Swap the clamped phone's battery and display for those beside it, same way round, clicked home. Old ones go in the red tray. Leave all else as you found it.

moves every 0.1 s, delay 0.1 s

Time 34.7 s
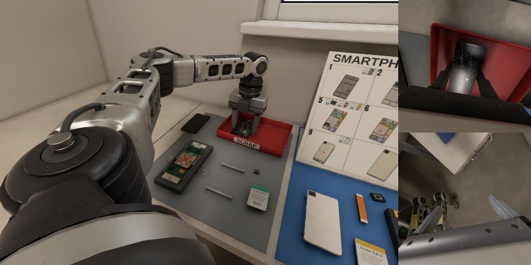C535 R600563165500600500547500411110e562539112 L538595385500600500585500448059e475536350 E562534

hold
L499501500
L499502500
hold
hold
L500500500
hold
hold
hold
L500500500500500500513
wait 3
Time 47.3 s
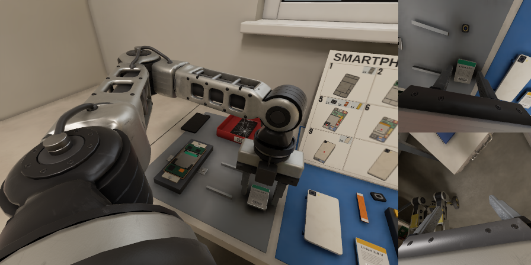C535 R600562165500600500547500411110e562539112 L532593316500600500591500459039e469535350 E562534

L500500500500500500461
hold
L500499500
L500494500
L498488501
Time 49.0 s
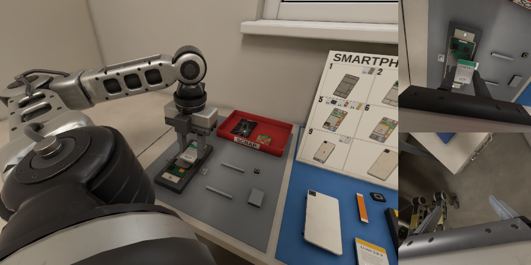C535 R600562165500600500546500411110e562539112 L493584342501600500589500454039e423543328 E562534

L493511505
L498508501
L500504500
hold
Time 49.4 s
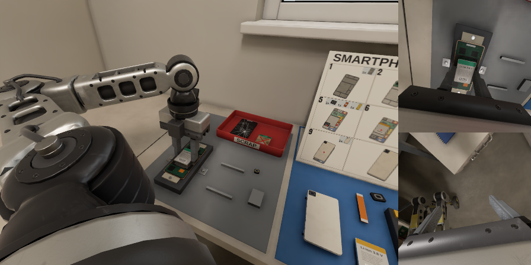C535 R600562165500600500546500411110e562539112 L491588343500600500588500453039e421543327 E562534

hold
L500502500
L501504500
L500504500
L500503500
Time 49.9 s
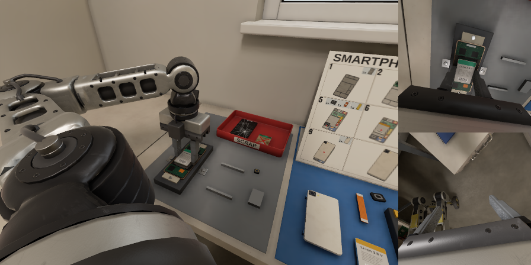C535 R600562165500600500546500411110e562539112 L491589344500600500588500453039e421543327 E562534

L500502500
L500502500
L500502500
L500502500
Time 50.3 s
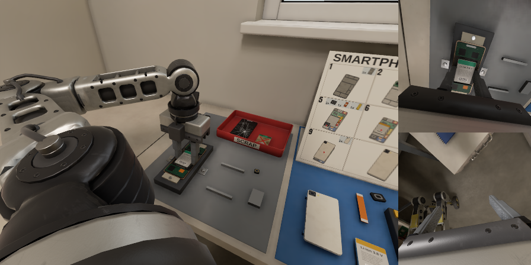C535 R600562165500600500547500411110e562539112 L491590344500600500588500453039e421543327 E562534

L500503500
hold
L500504500
hold
hold
L500500500
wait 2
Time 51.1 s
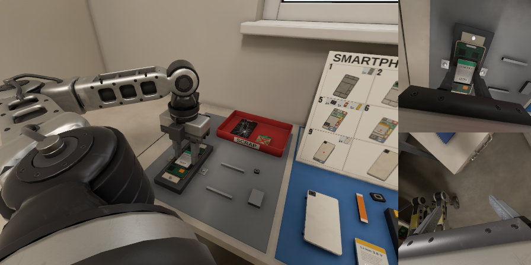C535 R600562165500600500547500411110e562539112 L491590344500600500588500453039e421543327 E562534

hold
L500500500500500500540
L500500500500500500540
L500500500500500500533
hold
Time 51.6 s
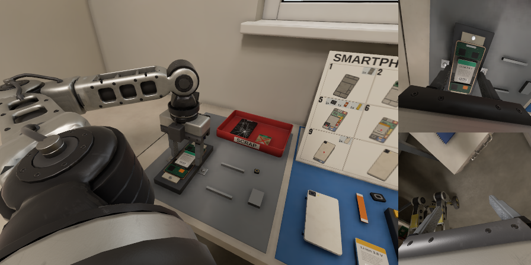C535 R600562165500600500546500411110e562539112 L491590344500600500588500453077e421543327 E562534

L500499500
L500495500
L501489504
L502484515
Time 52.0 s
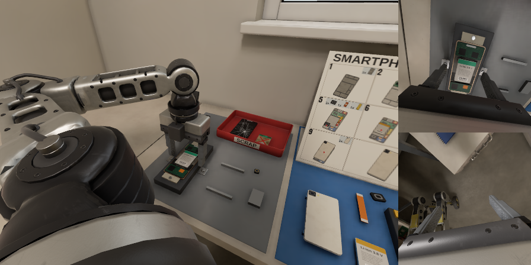C535 R600562165500600500547500411110e562539112 L491589344500600500588500453080e421543327 E562534

L503482528
L504486540500499500500
L505492548
L505496551
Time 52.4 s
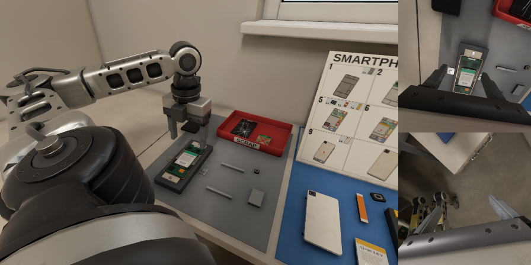C535 R600562165500600500547500411110e562539112 L492582355500600500588500453080e426541331 E562534

L505499552
L506502552501499500500
L505504551
L505507548
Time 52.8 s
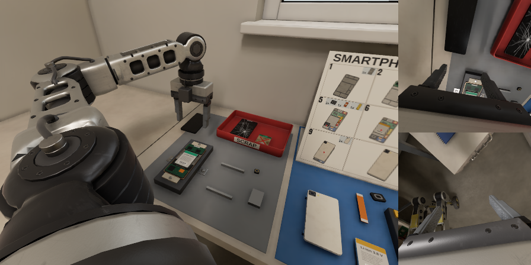C535 R600562165500600500547500411110e562539112 L495582380500600499589499455080e438538340 E562534

L504511542501499500500
L503515532
L501516521
L500514510
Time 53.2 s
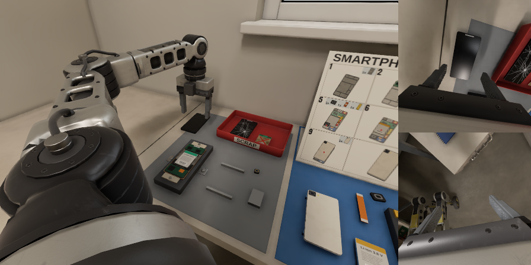C535 R600562165500600500547500411110e562539112 L497587397500600499589499455080e448537345 E562534

L500509503
L500504500
L500502500
hold
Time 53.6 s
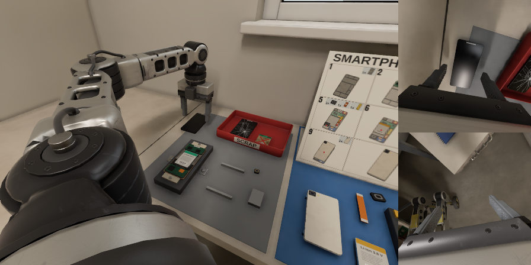C535 R600562165500600500546500411110e562539112 L497590398500600500589500455080e448537345 E562534

hold
L500504501500500500496
L501508502
L501511502
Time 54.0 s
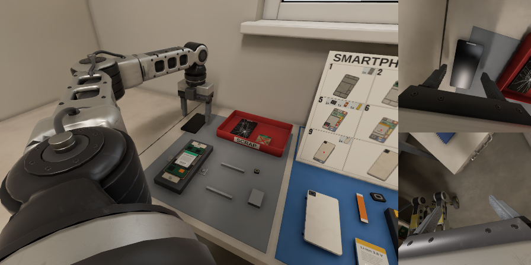C535 R600562165500600500547500411110e562539112 L497591398500600500589500455078e448537345 E562534

L501511501
L501508500
L501505500
hold
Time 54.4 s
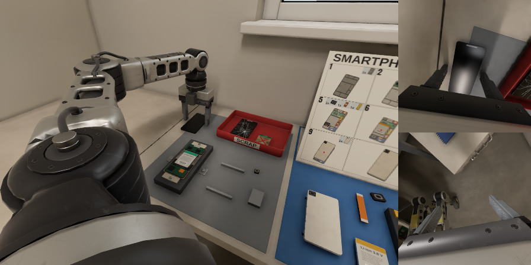C535 R600562165500600500547500411110e562539112 L497595399500600500589500455076e449538345 E562534

hold
hold
L499500500500500500460
L499500500500500500460
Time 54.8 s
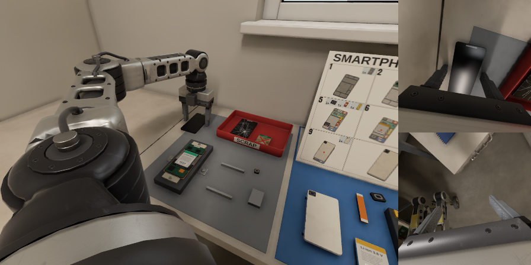C535 R600562165500600500547500411110e562539112 L497596399500600500589500455059e449538345 E562534

L500500500500500500460
L500500500500500500490
L500497500500500500490
L500492500500500500490
L500483497
